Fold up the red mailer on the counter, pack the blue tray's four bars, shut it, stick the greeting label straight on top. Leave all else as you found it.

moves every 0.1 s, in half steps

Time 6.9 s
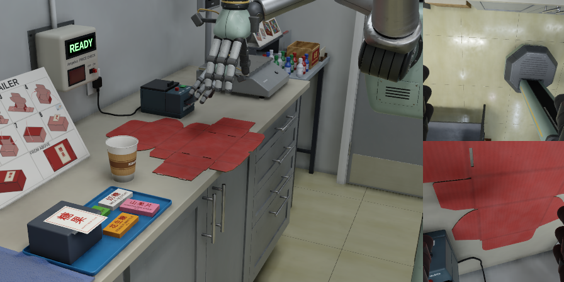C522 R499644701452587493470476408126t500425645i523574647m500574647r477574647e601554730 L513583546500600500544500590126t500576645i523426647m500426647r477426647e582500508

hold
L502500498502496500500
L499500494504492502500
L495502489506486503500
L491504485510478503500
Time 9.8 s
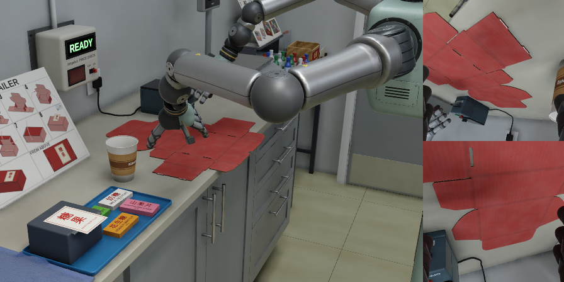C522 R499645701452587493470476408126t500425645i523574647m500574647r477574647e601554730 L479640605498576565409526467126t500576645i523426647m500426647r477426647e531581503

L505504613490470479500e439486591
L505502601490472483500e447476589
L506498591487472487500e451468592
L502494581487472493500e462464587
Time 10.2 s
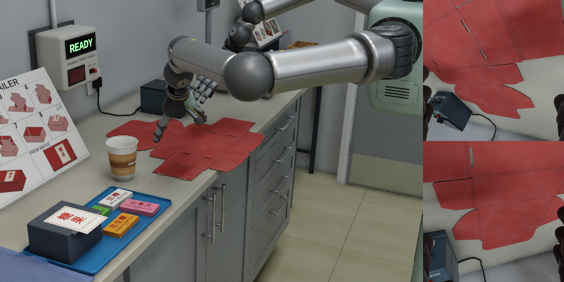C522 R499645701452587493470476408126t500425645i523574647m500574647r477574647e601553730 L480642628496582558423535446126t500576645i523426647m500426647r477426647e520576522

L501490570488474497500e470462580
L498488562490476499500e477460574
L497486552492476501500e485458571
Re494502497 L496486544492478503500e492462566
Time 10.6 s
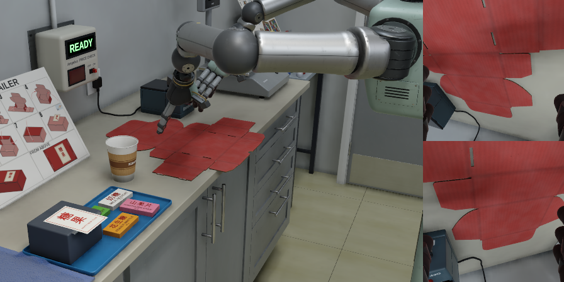C522 R499645701452587493470476408126t500425645i523574647m500574647r477574647e601554730 L479640643488586550435531430126t500576645i523426647m500426647r477426647e515566538

L493486535494480503500e493468558
L493484531495482506500e495468554
L494488524495484506500e498476546
L494486520497486506500e501476536
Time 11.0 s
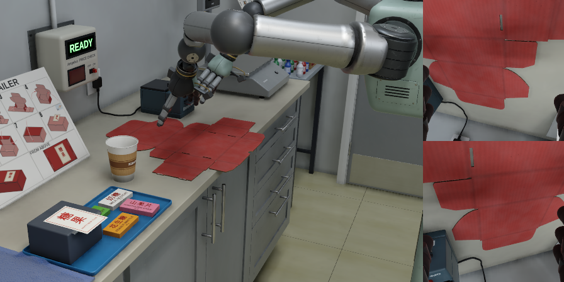C522 R499644702452587493470476408126t500425645i523574647m500574647r477574647e601553730 L477637650479588544445526421126t500576645i523426647m500426647r477426647e514559548

L497490512498490504500e501482528
L499490508500494502500e500490522
L498494504500496502500e501494514
hold
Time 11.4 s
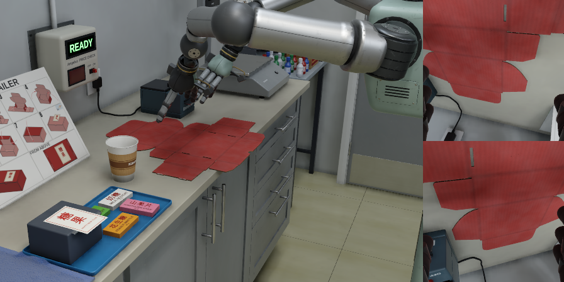C522 R499644702452587493470476408126t500425645i523574647m500574647r477574647e601553730 L476636652475587541449524417126t500576645i523426647m500426647r477426647e515556552

hold
hold
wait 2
L504498498
L506496499
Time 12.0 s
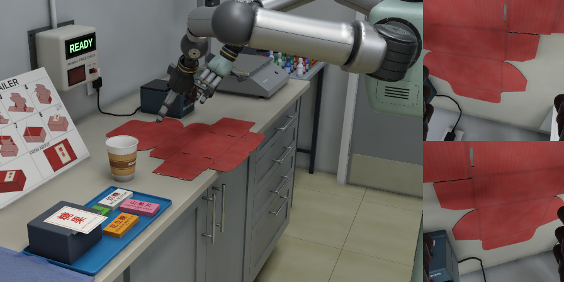C522 R499644702452587493470476408126t500425645i523574647m500574647r477574647e601553730 L476636652475587541449524417126t500576645i523426647m500426647r477426647e515556552

hold
hold
hold
R502524500 L504534504
R504548502 L503568510
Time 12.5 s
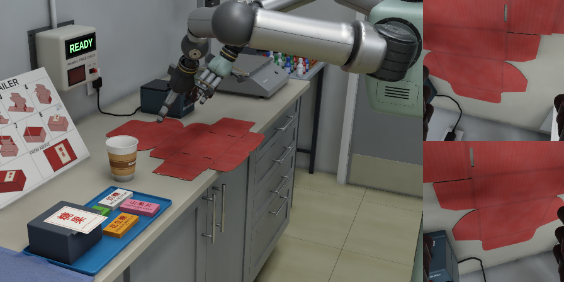C522 R499646702452587493470476408126t500425645i523574647m500574647r477574647e601555730 L477638653474587541449524417126t500576645i523426647m500426647r477426647e514557553

R504558504 L503584510
R502554502 L503580510
R504552500 L505572509e498536522
R504548500e485530493 L504562504
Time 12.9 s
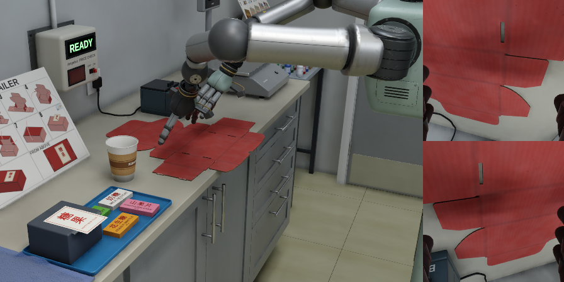C522 R500658702452587493470476408126t500425645i523574647m500574647r477574647e599562730 L477655655475588541450524417126t500576645i523426647m500426647r477426647e513567557

R504546500e487528493 L504552500
R502542498e489526493 L502542498
R502532498 L502532498
R502522498 L502522498
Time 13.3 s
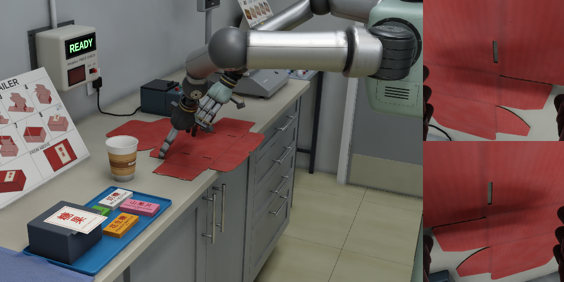C522 R500669702452587493470476408126t500425645i523574647m500574647r477574647e597567729 L477667656475588541450524417126t500576645i523426647m500426647r477426647e513572559

R502510498 L502512498
hold
R504504500
hold
hold
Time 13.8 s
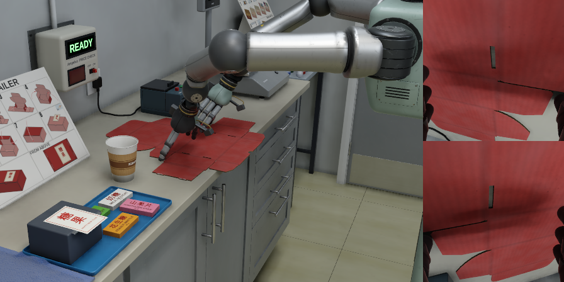C522 R500670702452587493470477407126t500424645i523574647m500574647r477574647e597568728 L477668656474587541450524417126t500576645i523426647m500426647r477426647e513573559

R509502495 L508500499
R517502488 L518502496
R532502483 L533502491
R546500480 L546502484
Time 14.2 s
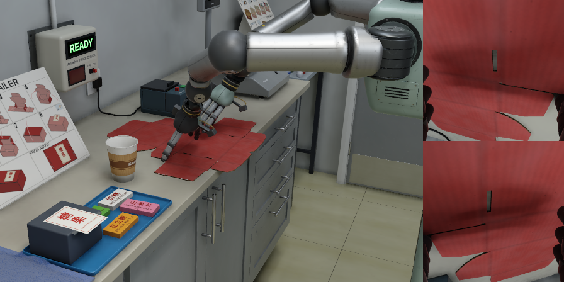C522 R502670701452587494470477407126t500423644i523574647m500574647r477574647e598567730 L479668655474587541449524417126t500577645i523426647m500426647r477426647e513573558

R556502481t500502501 L556502481
R558502483e530496521 L558502483
R553502487e525494516 L551502489t500498501
R543502490 L541502492
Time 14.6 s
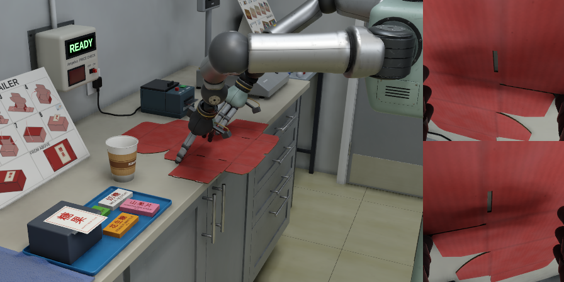C522 R513670697452587494470477407126t500424645i523574647m500574647r477574647e604566734 L490668652474587541449523417126t500577644i523426647m500426647r477426647e513573554

R527502494 L527502494
hold
Lt500497501
hold
R502500500t500502500i500499500m500499500r500499500 L504498500
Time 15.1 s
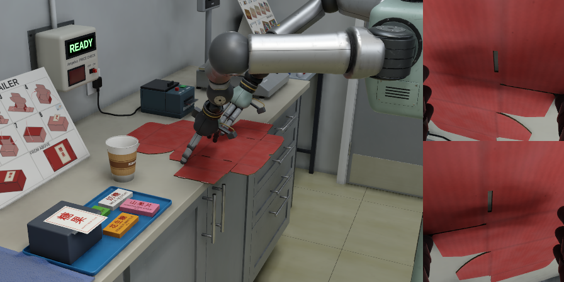C522 R517670696452587494470477407126t500424645i523574647m500574647r477574647e606566735 L494668651474588541449523417126t500576645i523426647m500426647r477426647e513573553

R499486510t500505500i500495500m500495500r500495500 L508482499500498500500
R494472524496500502500t500508500i500492500m500492500r500492500 L520466500498496502500
R485466533488498503500t500510500i500490500m500490500r500490500 L549470497487492505500t500500501e500472538
R478472540477498506500t500510500i500490500m500490500r500490500 L581484492477490508500t500501500e503468575
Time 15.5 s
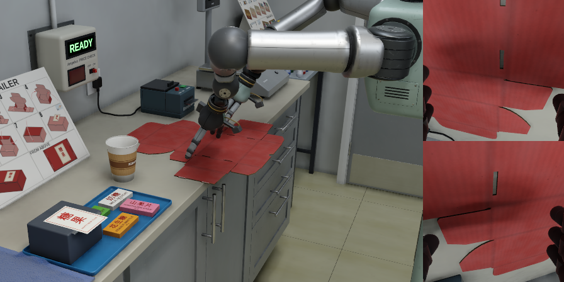C522 R514665701451587490471473408115t500433645i523565647m500565647r477565647e609564737 L499664650471589536452519415126t500575645i523426647m500426647r477426647e513570556

R467482551465496511500t500508500i500490500m500490500r500490500 L595490491473488512500
R458492558455494514500t500507499i500490499m500490499r500490499 L593498491473486512500
R450492564448494515500t500506499i500489499m500489499r500489499 L575508491477488510500e522482605
R450492562448492515500t500506500i500489500m500489500r500489500 L553520489485492507500e522482582
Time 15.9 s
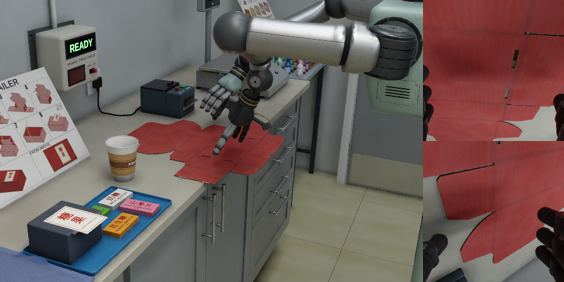C522 R507663711446577466476447418095t500441645i523554647m500554647r477554647e614573740 L517664648463591519458502409126t500575645i523426647m500426647r477426647e516565577

R455492552452492516500t500507499i500489500m500489500r500489500 L529522489492496503500e515492550
R460494542458494514500t500509499i500494500m500494500r500494500 L515518491e506508521
R469496531467496511500t500510500i500495500m500495500r500495500 L509516493498498500500e503516512
R487496515482498504500t500510500i500495500m500495500r500495500 L505516494e501514506
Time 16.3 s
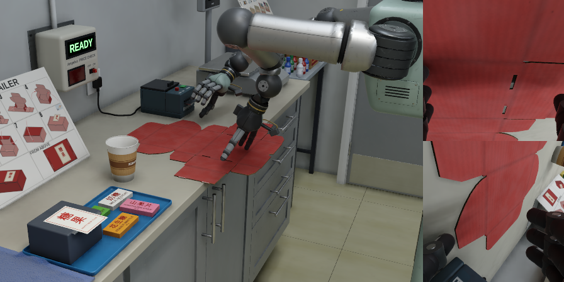C522 R496661723441553439488419442075t500450645i523542646m500542646r477542646e606587734 L523669646461591512461495408126t500575645i523426647m500426647r477426647e519565584

Rt500510500 L504514498
Rt500502500 L504514498
Rt500499500i500499500m500499500r500499500 L504514498
Rt500502500
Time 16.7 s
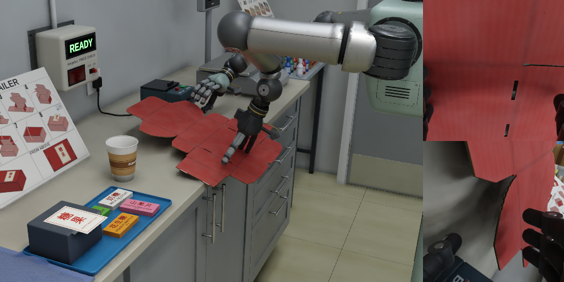C522 R496661724441551437488418445064t500457645i523539646m500539646r477539646e606588733 L523671647461591512461496408126t500575645i523426646m500426647r477426647e519567585

Rt500504500i500498500m500498500r500498500
Rt500512499i500494500m500494500r500494500 L500500496
Rt500502500i500499500m500499500r500499500
Rt500500501i500501500m500501500r500501500
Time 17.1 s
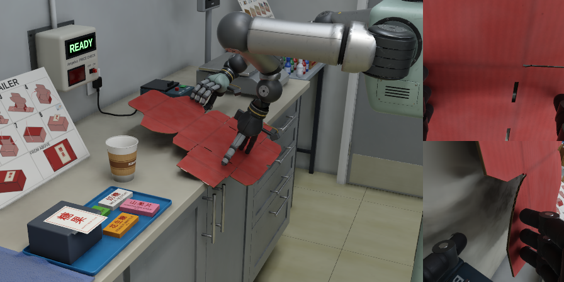C522 R495661724441551437488418445056t500462645i523536646m500536646r477536646e606589733 L523672646461591512461496408126t500575645i523425646m500426647r477426647e519567585

Rt500498500 Li500501501
R501496494t500499500i500502500m500502500r500502500
Li500502501
hold
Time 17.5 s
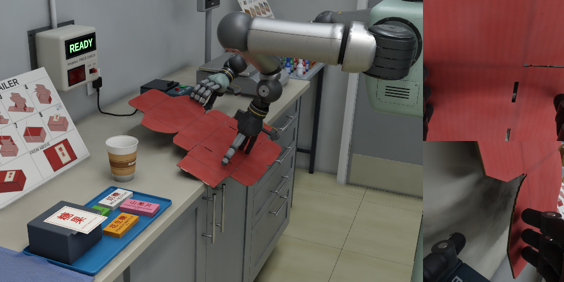C522 R495661723441551437488418445059t500461645i523537646m500537646r477537646e606588733 L523672646461591512461496408126t500575645i523425647m500426647r477426647e519567585

R502498496
Li500502500
hold
R490502483 L500498496
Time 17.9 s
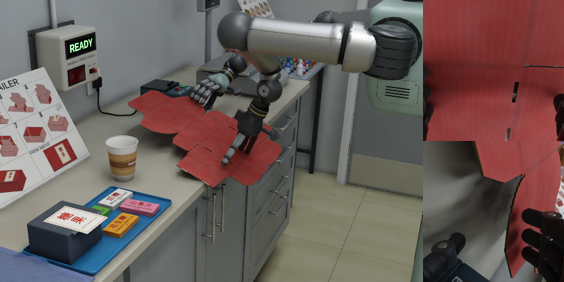C522 R495661723441551437488418444059t500461645i523538646m500538646r477538646e606588733 L523672647461591512461496408126t500575645i523426646m500426647r477426647e519567585

R471508465 L500494496
R462510454 Li500502501
R462506454
R466500459 L498500498
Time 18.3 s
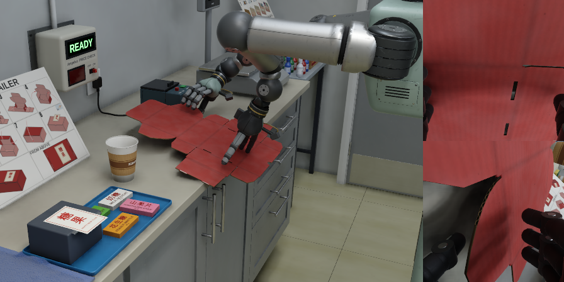C522 R488663715441551437488418445060t500461645i523538646m500538646r477538646e599591728 L523671646461591512461496408126t500575645i523425646m500426647r477426647e518567584

R469498463
R480498474 Li500504502
R493498485
L500488498
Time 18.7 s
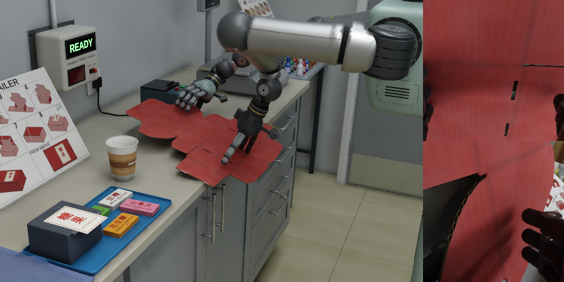C522 R483663710441551437488418444060t500461645i523538646m500538646r477538646e595592724 L523671646461591512461496408126t500575645i523425646m500426647r477426647e518567584

L500474500500500502500
L497472516504502502500i500501500
L491476533508504503500i500499499
L485484553512504505500i500498499
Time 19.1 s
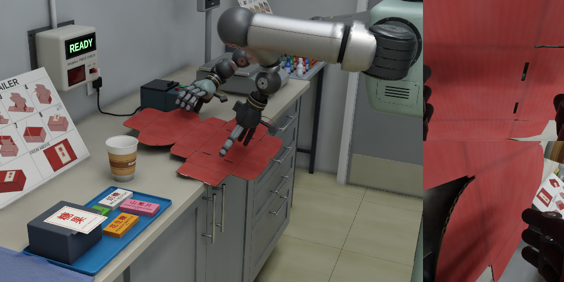C522 R483663710441551437488418444060t500461645i523538646m500538646r477538646e595592724 L521666652460590516459498409126t500575645i523428647m500426647r477426647e519564584

L480494566515506507500
L480504564517506508500e505512514
L483508555516506505500
L489516535510504503500
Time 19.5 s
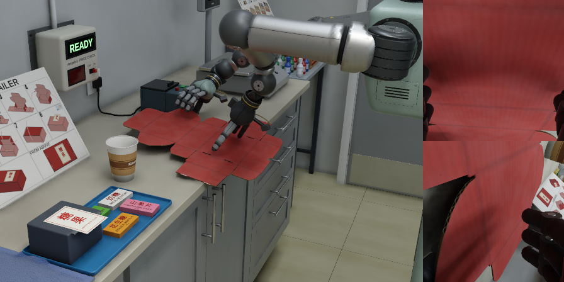C522 R483663710441551437488418445060t500461645i523538646m500538646r477538646e596592725 L517667665457586527456506410126t500575645i523427647m500426647r477426647e520566588

Rt500499500 L495524512
L500526500
L502522498
L502518496
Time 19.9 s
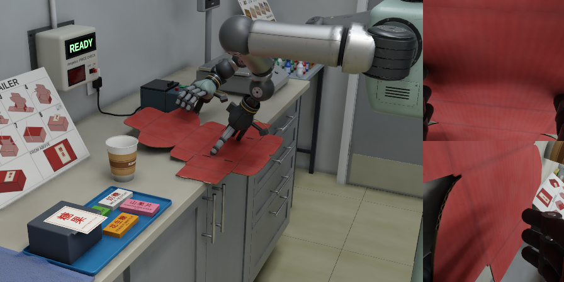C522 R483663710441551437488418444061t500459645i523538646m500538646r477538646e596592725 L516671667457585530456509411126t500575645i523425646m500426647r477426647e520570588

hold
Rt500501500
Li500502501
R502496498502500502500t500501500i500499500m500499500r500499500
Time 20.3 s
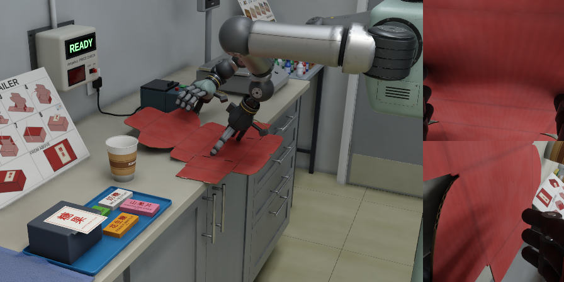C522 R483663710441551437488418445061t500459645i523538646m500538646r477538646e595592724 L516671667457585530455509411126t500576645i523425646m500426647r477426647e520570588

R508484497511490511500t500501500i500496500m500496500r500496500 Lt500500499
R517464494524476524500t500501500i500493500m500492500r500492500
R525452490531470533500t500501500i500490500m500490500r500490500
R532450483533468535500t500502500i500501500m500501500r500501500 Li500503502
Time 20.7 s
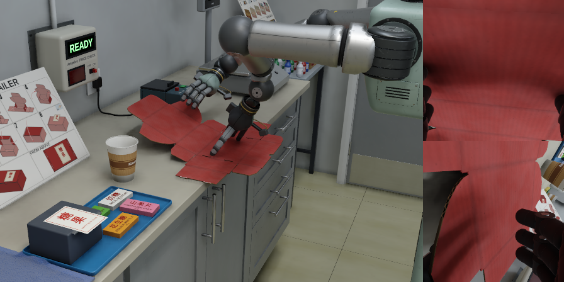C522 R487656708442551436514429431054t500459645i523530647m500530647r477530647e600586730 L516671667457585530455509411126t500576644i523425646m500426647r477426647e520570588

R534452477533466535500t500508499i500500499m500500499r500500499e524444524
R536454475533466535500t500517497i500497499m500497499r500497499 Lt500500501
R541458474533466535500t500524495i500491498m500491498r500491498 Lt500499501
R549462474533466535500
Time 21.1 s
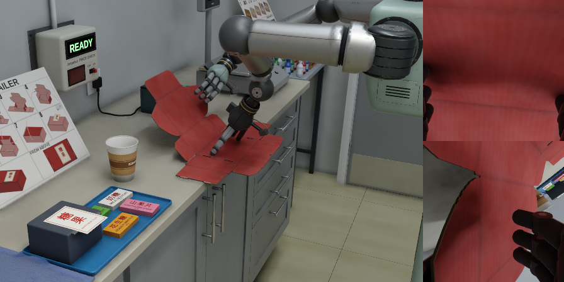C522 R496647704444551435549457424036t500473643i523527645m500526645r477526645e607574736 L516671667458585530455509411126t500577644i523426647m500426647r477426647e519570587

R555464471531466535500t500520495i500488498m500489498r500489498e540458522 Li500503501
R559468469529466533500t500515496i500489499m500490499r500490499e542474522 Lt500499501
R563476470529466533500t500510497m500491499r500491499e548484523
R567482472529466533500t500488506i500506503m500506503r500506503e550486521 Lt500498501
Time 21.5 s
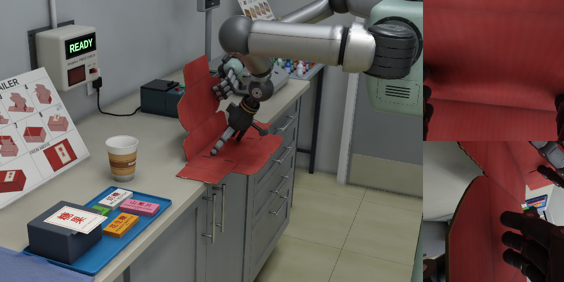C522 R509640697447552433574490434012t500486640i523516644m500516644r477516644e618567741 L516671667458585530455509411126t500576645i523426647m500426647r477426647e519570587

R571490472527466533500t500483507i500509503e550492519
R571496472525468532500t500483506m500508502r500508502e551500517
R571504474523468530500t500489502e551504517
R569510474523470528500e545510512
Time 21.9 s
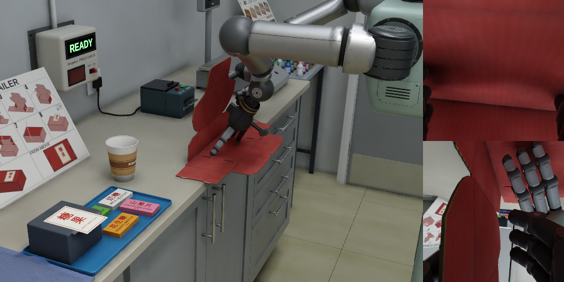C522 R525640692451552430586521454041t500466647i523524647m500525647r477525647e630566745 L516671667457585530455509411126t500576645i523425646m500426647r477426647e519570587

R563516476521472528500t500499500e539514510
R558520477518474526500t500502500e533514507 Li500504501
R538514485512482517500t500504499e518506504
R515506493505492507500t500506499e502502500
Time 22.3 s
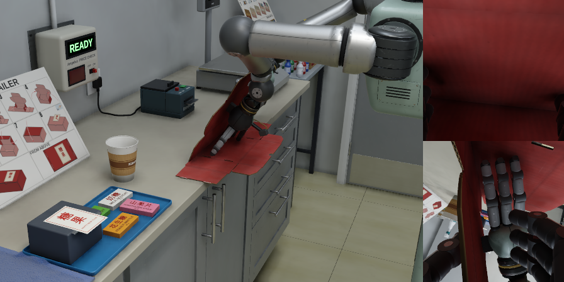C522 R535644688453553429587539471041t500466646i523525647m500525647r477525647e638568747 L516671667457585530455509411126t500576645i523425646m500426647r477426647e520571587

Rt500507499e498502502 Lt500498501
Rt500507499
Rt500507498 Li500505502
Rt500506498
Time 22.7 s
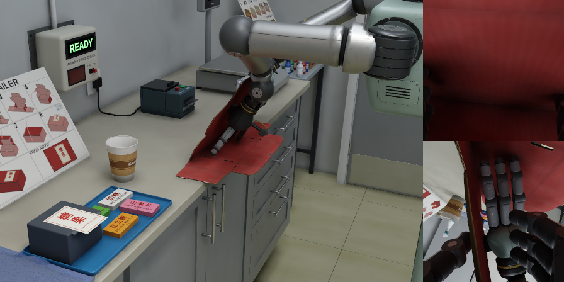C522 R535644688453553429587539471036t500471646i523525647m500525647r477525647e639568747 L516671667457585530455509411126t500576645i523425646m500426647r477426647e520570588

Rt500505498
Rt500504499
Li500505503
Lt500497500
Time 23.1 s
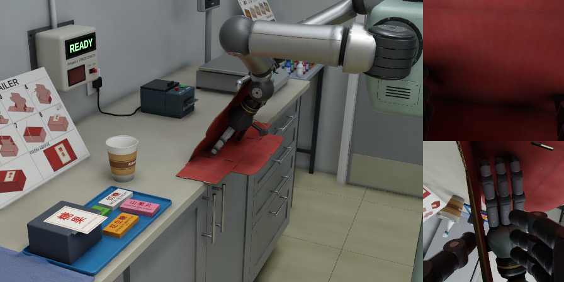C522 R535644688453553429587539471033t500474644i523525647m500525647r477525647e639568747 L516671667457585530455509411126t500576645i523425646m500426647r477426647e520570588

Li500506503
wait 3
Rt500501500 Lt500497502
R500500500 Li500507502
hold
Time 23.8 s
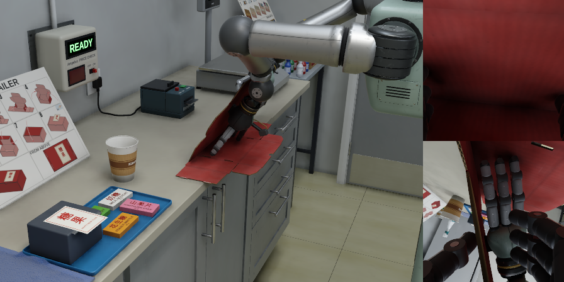C522 R535644688453553429588539471033t500474645i523525647m500525647r477525647e638568747 L516671667457585530455509411126t500576644i523425647m500426647r477426647e519570587

Rt500501500
R502500498
hold
R490498501496504496500t500501500 Lt500496502
R458488514486518481500 Li500507503
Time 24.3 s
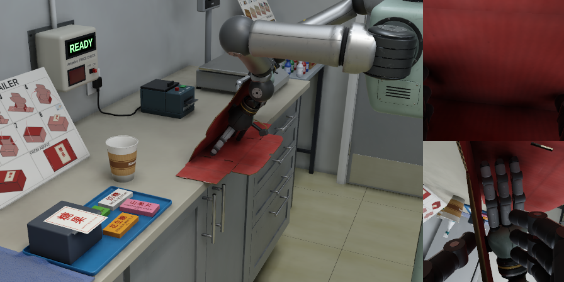C522 R535644689453553429588539471033t500474645i523525647m500525647r477525647e638569747 L516671667457585530455509411126t500576645i523425646m500426647r477426647e520570587

R431480526477530468500t500500501
R423482529473534463500t500500501
R425488531473536463500t500499500
R429498531473536463500t500500499
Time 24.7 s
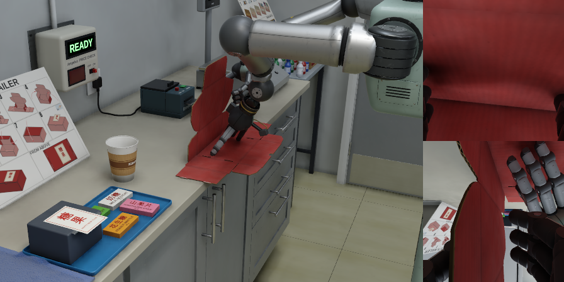C522 R518641696450552431583506445034t500473646i523525647m500525647r477525647e628571745 L516671667457585530455509411126t500576645i523425647m500426647r477426647e520570588

R435506534471536465500 Li500508502
R444512539471534465500
R458514544475530468500
R481514554480526474500 Li500508503
